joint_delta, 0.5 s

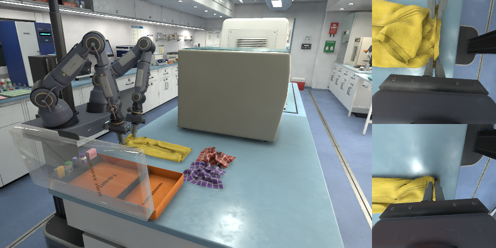R joints -42 59 -12 122 11 6 114, 306 19 32, 0 16 -99, -100 1 0, 6. L joints 11 45 1 134 -2 0 -98, 302 135 34, 0 -36 -93, -100 0 0, 5. Torso joints 596. Base. Camera 1073 -947 579, -35 87 -34, 93 38 2

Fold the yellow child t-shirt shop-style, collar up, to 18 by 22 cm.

R487396437398478710480501 L424377497388518737558495 B500500500
